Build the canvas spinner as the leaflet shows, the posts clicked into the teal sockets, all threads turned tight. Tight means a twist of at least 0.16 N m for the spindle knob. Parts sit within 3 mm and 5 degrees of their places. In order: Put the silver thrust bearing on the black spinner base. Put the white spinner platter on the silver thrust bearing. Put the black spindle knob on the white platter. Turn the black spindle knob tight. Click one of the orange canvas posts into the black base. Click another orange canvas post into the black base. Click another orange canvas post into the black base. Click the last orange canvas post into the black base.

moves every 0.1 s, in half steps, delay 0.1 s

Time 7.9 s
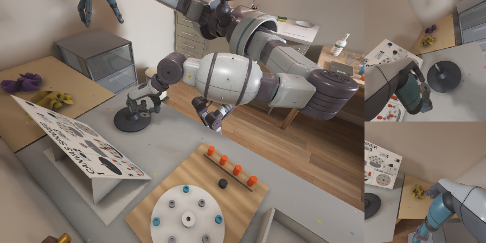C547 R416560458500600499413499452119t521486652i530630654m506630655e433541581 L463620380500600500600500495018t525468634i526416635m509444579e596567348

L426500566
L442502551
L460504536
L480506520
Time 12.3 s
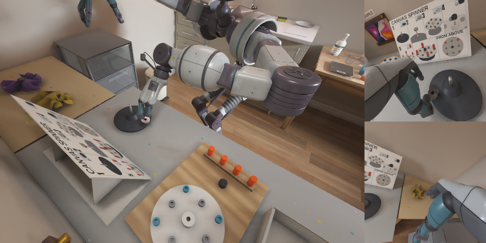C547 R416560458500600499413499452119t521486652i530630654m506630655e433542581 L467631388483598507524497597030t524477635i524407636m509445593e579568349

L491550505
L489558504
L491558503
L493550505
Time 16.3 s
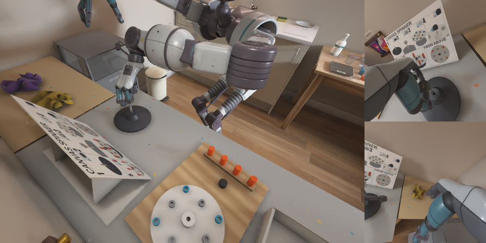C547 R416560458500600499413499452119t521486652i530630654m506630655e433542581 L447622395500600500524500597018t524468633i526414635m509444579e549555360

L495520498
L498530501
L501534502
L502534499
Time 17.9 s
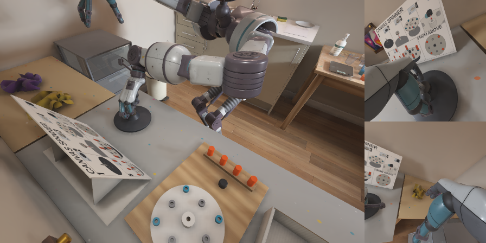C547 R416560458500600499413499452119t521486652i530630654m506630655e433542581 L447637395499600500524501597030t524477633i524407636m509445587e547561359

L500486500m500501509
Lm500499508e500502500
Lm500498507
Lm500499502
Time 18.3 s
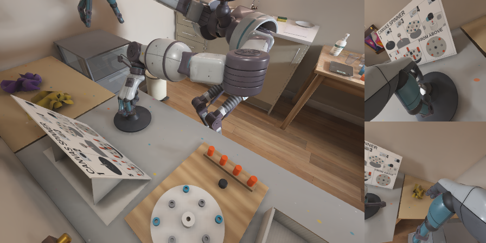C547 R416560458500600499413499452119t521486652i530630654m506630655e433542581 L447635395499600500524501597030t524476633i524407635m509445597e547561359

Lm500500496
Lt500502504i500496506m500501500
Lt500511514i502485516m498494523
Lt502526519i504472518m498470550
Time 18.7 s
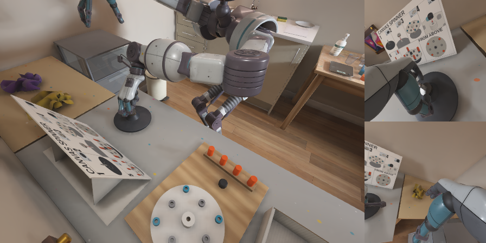C547 R416560458500600499413499452119t521486652i530630654m506630655e433542581 L447635395500600500524501597036t524480639i524401643m507446601e547561359

Lt499531514i506471511m501441552
Lt499526505i503482503m504432534
Lt496513500i505495501m501456511
Lt498505499i504498500m500475501
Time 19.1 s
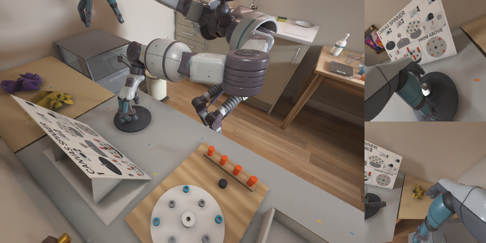C547 R416560458500600499413499452119t521486652i530630654m506630655e433542581 L447635395500600500524501597117t523513652i530372654m510378655e547561359

Lm499491500
Lm500495500
L500492500
L500476500
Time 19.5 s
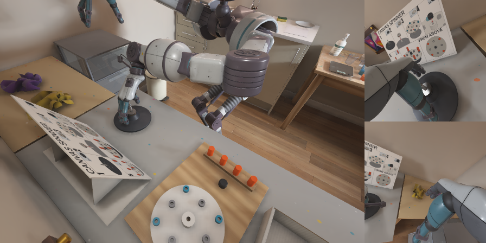C547 R416560458500600499413499452119t521486652i530630654m506630655e433542581 L447635395500600500524501597119t522513652i533371654m509370655e547561359

L500454500
L500430500e509472501
L508424486500504500500t500498501i500504501m500503500e524472495
L526446454500516500500t500494501i500508501m500506500e566486476
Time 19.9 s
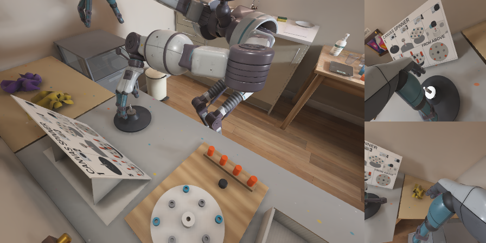C547 R416560458500600499413499452119t521486652i530630654m506630655e433542581 L447622394499600499525501597119t522513652i533372654m509370654e550555359

L544474424500528500500t499491501i500510500m500509500e605502461
L555492405500532500500t499489501i501510500m500511500e625512458
L558500402500534500500t500489501i501510500m500511500e631522462
L555498405500534500500i500510500m500511500
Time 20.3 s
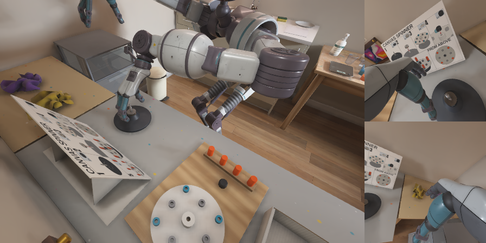C547 R416560457500600499413499451119t521486652i530630654m506630655e433542581 L457619377500600499545501589098t521502655i534385655m509383654e573557351

L555502407500534500500i500511500m500511500
L555502407501534502500t500499498i500511500m500511500e625532486
L556500405501534502500t499495499i500511500m500511500
L556500405500534500500t499492499i500505500m500511500
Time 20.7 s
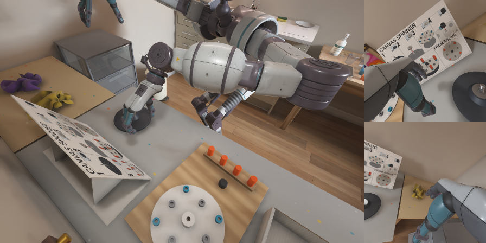C547 R416561458500600499413500452119t521486652i530630654m506630655e433542581 L469620357500600499566500575078t522496654i534399655m509396655e599563348

L555496405501534502500t500490500i500505500m500505500
L555500407501534502500t500489500i500504500m500505500
L557500406500534500500t500489500
L555500405500534500500t500496500i500503500m500505500e569528509
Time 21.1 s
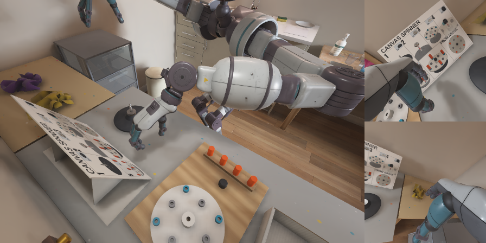C547 R416560458500600499413499452119t521486652i530630654m506630655e433542581 L481619338500600500583500556059t521483653i534404655m509404655e618567349

L555500405500534500500t500501500i500501500m500501500
L556502405500534500500t500499500
L555500405500534500500t500496500i500501500m500501500
L555500405500534500500t501486499i499506499m500506499
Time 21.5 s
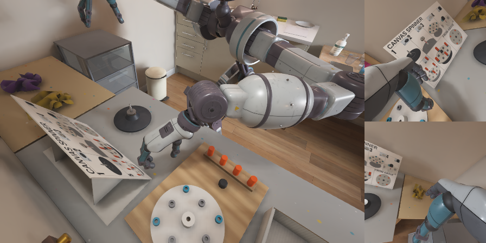C547 R416560458500600499413499452119t521486652i530630654m506630655e433542581 L492619318499600500594500534055t521481653i534406655m509405655e628570351

L555500407500536500500t500498500i500499500m500499500
L555500407500536500500i500498500
L555502405500534500500
L555506405499534498500m500499500e478504491
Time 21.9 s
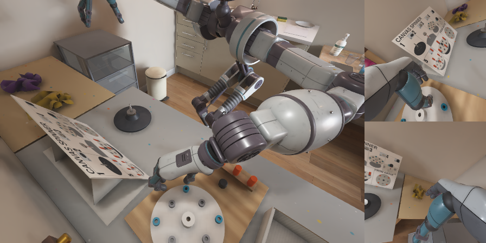C547 R416560458500600499413499452119t521486652i530630654m506630655e433542581 L504619298499600501600501509053t521478653i533405655m509405654e628571351

L548518416497532499500e471506491
L537540437497524499500e471510496
L523552459499514498500
L512550481499508498500
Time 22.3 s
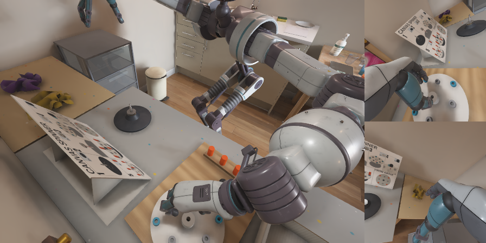C547 R416560458500600499413499452119t521486652i530630654m506630655e433542581 L512626285499600501600501491054t521479653i533405655m509405654e623573350

L504534494
L500518500
hold
hold
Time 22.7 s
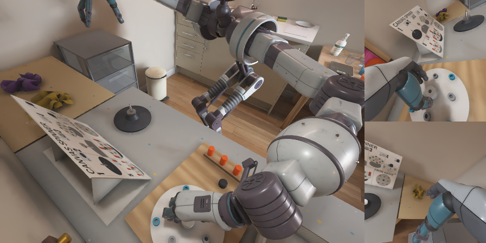C547 R416560458500600499413499452119t521486652i530630654m506630655e433542581 L513631284499600500599501489054t521479653i533405655m509405654e622574350

hold
L501514502
L503528501
L503538501
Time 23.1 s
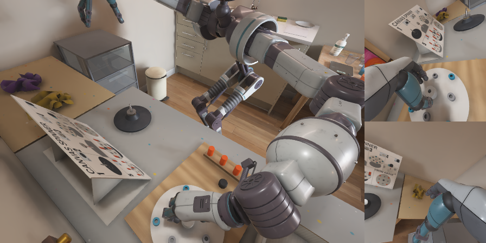C547 R416560458500600499413499452119t521486652i530630654m506630655e433542581 L513633284500600500599500489054t521479653i533405655m509405654e622574350

L500540500t500498500i500502500m500502500
L500536500t500494500i500505500m500505500
L500526500t500491500i500509500m500508500
L500514500t500489500i500510500m500510500
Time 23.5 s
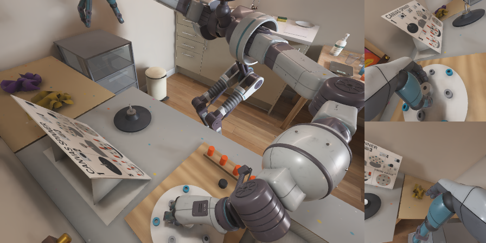C547 R416560458500600499413499452119t521486652i530630654m506630655e433542581 L513641284500600500599500489044t521474653i533410655m509409654e622575350

Lt500489500i500511500m500511500
Lt500499500i500501500m500501500
Lt501490497i499505498m500504498
L502498499t503477492i498511496m499509495
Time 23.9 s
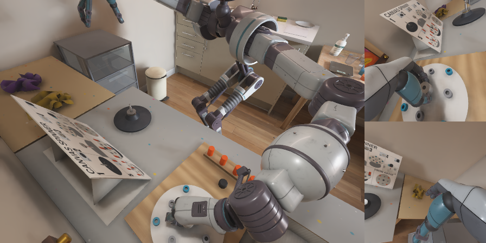C547 R416560458500600499413499452119t521486652i530630654m506630655e433542581 L513641284499600500599501489033t521468653i534415655m509415654e622575350

L502482499t503469489i498516495m499514494
L500460500
L499432503t503470490i498519495m500516495
L497412510
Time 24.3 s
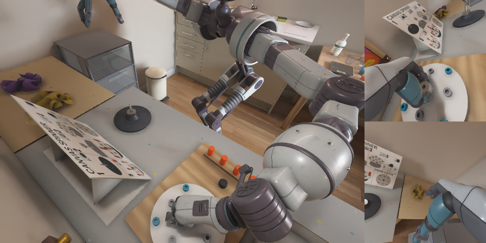C547 R416561457500600499413499452119t521486652i530630654m506630655e433542581 L513634284499600500599501489029t521465652i534415654m509416653e623574350

L494404530
L487412552
L482438577
L478466596
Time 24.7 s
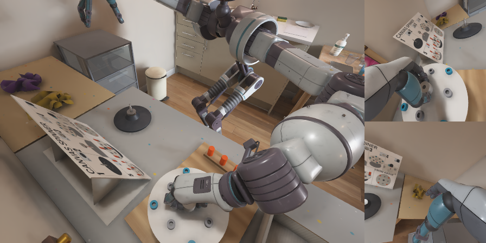C547 R416560458500600499413499452119t521486652i530630654m506630655e433542581 L510617294500600500599500489029t521465653i534416654m509417654e627571351

L477486605e534510507
L475494605e528510507
L475498605e523508504
L473498606e517506505
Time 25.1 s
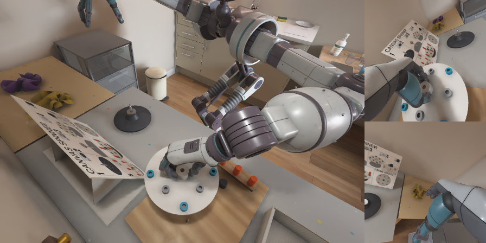C547 R416560457500600499413499452119t521486652i530630654m506630655e433542581 L505616316500600499599500490029t521465653i534416654m509417654e633572353

L473498606
L468498604
L461496602
L454498600
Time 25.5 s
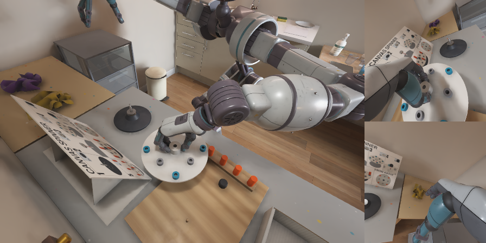C547 R416560458500600499413499452119t521486652i530630654m506630655e433542581 L499616337500600499599500490029t521465653i534416654m509417654e634572353

L448498596
L445498593
L440498591e448490485
L434498586
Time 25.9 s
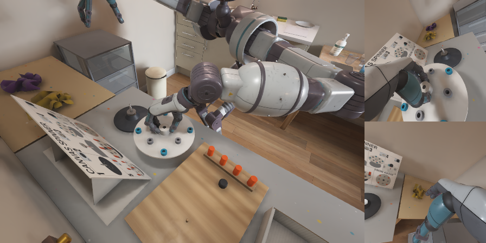C547 R416560458500600499413499452119t521486652i530630654m506630655e433542581 L487616357500600500599500490029t521465653i534416654m509417654e625569351

L428500582
L424498577
L421498576
L421498574e412480494
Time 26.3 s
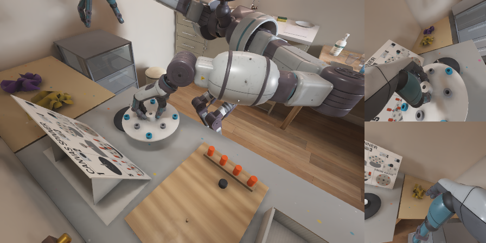C547 R416560458500600499413499452119t521486652i530630654m506630655e433542581 L471616374500600500599500490028t521465653i534416654m509417654e608564348

L421496574e408484498
L423498573e407482502
L429498567e417482505
L439498559e428484507
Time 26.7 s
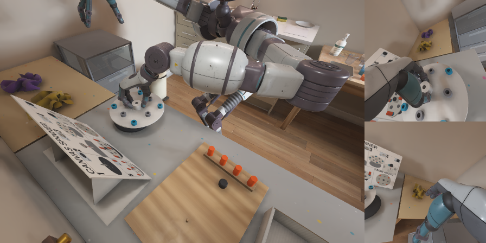C547 R416560458500600499413499452119t521486652i530630654m506630655e433542581 L455616388500600500599500490028t521465653i534416654m509417654e588560349

L456500542e447490507
L470498528e465496504
L486498514e484500502
Le492502501
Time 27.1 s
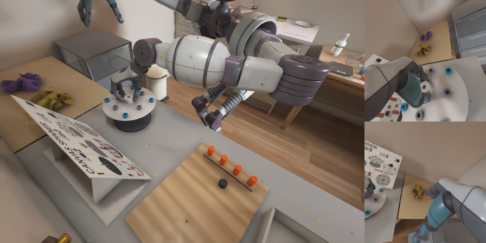C547 R416560458500600499413499452119t521486652i530630654m506630655e433542581 L447616395500600500599500490028t521465653i534416654m509417654e579559350

hold
hold
L502512499501500502500
L499520498499500503500
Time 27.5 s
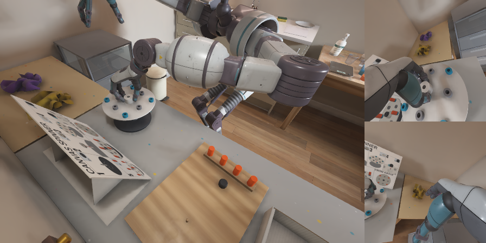C547 R416561458500600499413499452119t521486652i530630654m506630655e433541581 L448617395500600500599500490028t521465653i534416654m509417654e580560350

L499526498499500503500
L500522500
L502524499
L500526500t502477493i498514496m499511496
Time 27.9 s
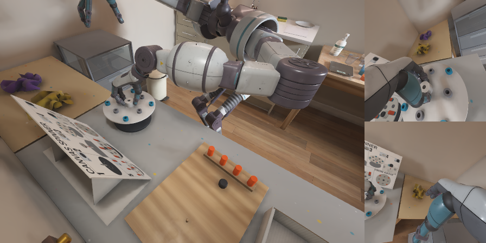C547 R416560458500600499413499452119t521486652i530630654m506630655e433541581 L447623395498600499599501490028t521465653i534416654m509417654e580561349

L500532500t501492498i499505499m500504499
L500534500t500501500i500499500m500499500e497518499
L500526500
L500518500i500499500m500499500
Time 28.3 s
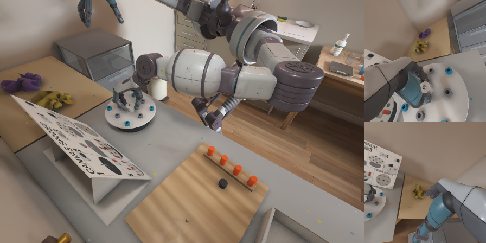C547 R416561458500600499413499452119t521486652i530630654m506630655e433541581 L447630395499600499599501490032t521468653i534414655m509416654e579564349

L501508502t500500499i500499500m500499500
Lt500502500i500497500m500497500
L500502500t500508500i500493500m500493500
Lt500511501i500492500m500490500
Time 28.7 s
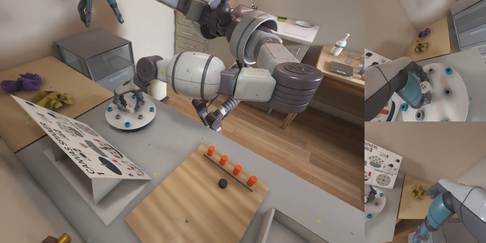C547 R416560458500600499413499452119t521486652i530630654m506630655e433541581 L447631395498600499599501490038t521470653i534411655m509412654e579565349

Lt500508501i500495500m500494500
Lt500503500i500499500
L500492500
L500476500
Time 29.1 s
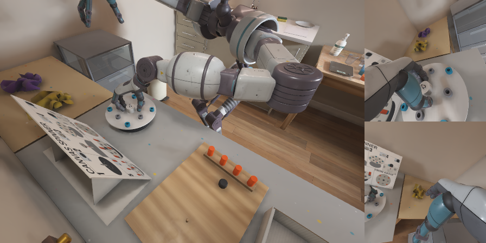C547 R416560458500600499413499452119t521486652i530630654m506630655e433541581 L447630395498600499599501490051t521477653i534406655m509406654e579564349

L505456496t500497500i500503500m500503500
L518444485t501494500
L538446469500502500500t500500501i500501500m500501500e549494495
L562468449500504500500t500499500i500502500m500501500e576506493
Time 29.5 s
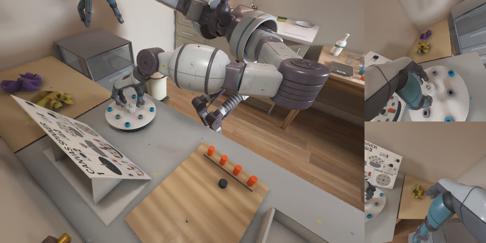C547 R416560458500600499413499452119t521486652i530630654m506630655e433541581 L451620392498600499599502489044t522473653i534409655m509409654e585561349

L579492432t500501500i500501500m500501500e593516493
L586500428501504497500e603518496
L584500428501506497500e598522500
L583502431
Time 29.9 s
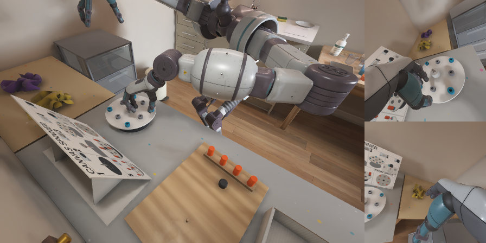C547 R416560457500600499413499452119t521486652i530630654m506630655e433541581 L468619378498600499599502486044t522474653i534410655m509410654e605565348

L583500431499504498500
L583498429499504498500
L585500430502504499500
L584500428502504499500
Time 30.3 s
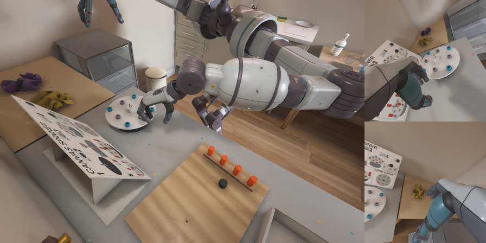C547 R416560458500600499413499452119t521486652i530630654m506630655e433541581 L486619363498600500599502483044t522474653i534410655m509410654e625569351

L584500428499504498500
L583500429499504498500
L583500431499504498500
L583500431501504497500
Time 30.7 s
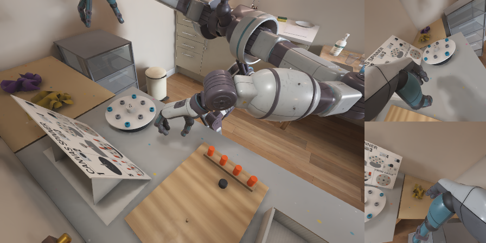C547 R416560458500600499413499452119t521486652i530630654m506630655e433541581 L504619349498600500598502480044t522474653i534410655m509410654e640573355

L583500431501504497500
L583500429499504498500
L584500428499504498500
L585500430499504498500e541512519
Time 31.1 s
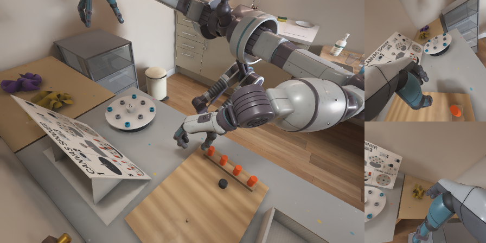C547 R416560458500600499413499452119t521486652i530630654m506630655e433541581 L522619334499600500597501477044t522474653i534410655m509410654e652578360

L583500431499504498500e536508517
L583500431499504498500e529506515
L578508435501504497500e526506514
L565522444
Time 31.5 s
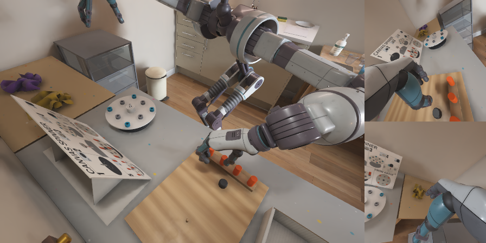C547 R416560458500600499413499452119t521486652i530630654m506630655e433541581 L539619320499600500596501473044t522474653i534410655m509410654e659579364

L547534459499502498500
L524538478
L508532493
hold
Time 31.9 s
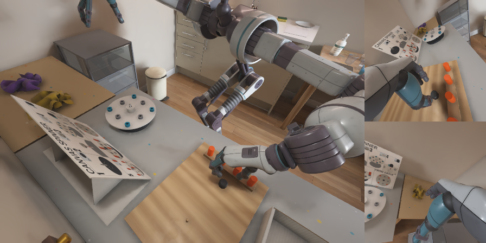C547 R416560458500600499413499452119t521486652i530630654m506630655e433541581 L546627314499600501596501472044t522474653i534410655m509410654e661580366

L500504500
hold
hold
L498520501
L498542501
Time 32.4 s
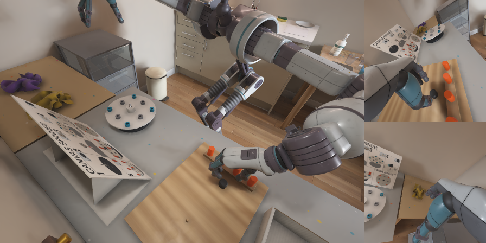C547 R416560458500600499413499452119t521486652i530630654m506630655e433541581 L546627314499600500596501473044t522474653i534410655m509410654e661581366

L498560501
L500564500t500499500i500502500m500502500
L500556500t500495500i500506500m500505500
L500538500t500492500i500509500m500508500
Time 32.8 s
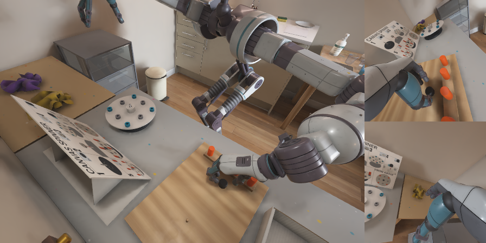C547 R416560458500600499413499452119t521486652i530630654m506630655e433541581 L545640314500600500596500472043t522474653i534411655m509411654e661581366

L500518500t500490500i500511500m500510500
Lt500490500i500506500m500510500
Lt500497500i500506500m500505500
L500500500i499503499m500501499
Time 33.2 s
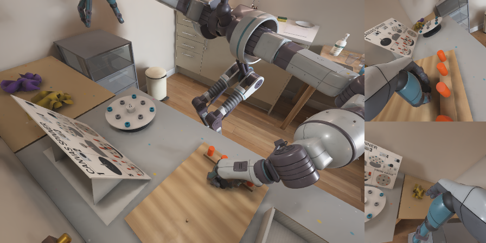C547 R416560458500600499413499452119t521486652i530630654m506630655e433541581 L545643314499600500596501473025t522465654i534420655m509420655e661581366

L500498500t501490497i499506498m500504497
L500482500t502481494i498509497m500507496
L500458500t502479494i499510497m499508497
L500430500t502480494i498511497m499509497
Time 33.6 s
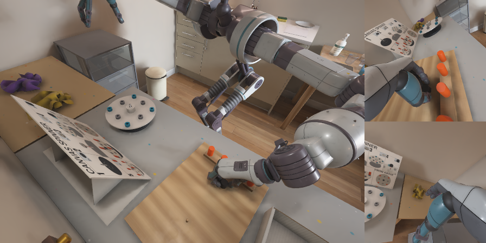C547 R416560458500600499413499452119t521486652i530630654m506630655e433541581 L545641314499600500596501473022t522464653i534422655m509421654e661581366

L497412503e499492496
L480406516500492500500e494488496
L459416534502484499500
L436442551500474500500
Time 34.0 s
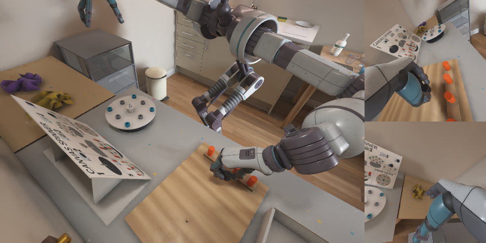C547 R416560458500600499413499452119t521486652i530630654m506630655e433541581 L543623316499600500597501476022t521464653i533422655m508421654e660580365

L422476565500466500500
L414496572500462500500
L413500575500462500500
L411500576501462502500
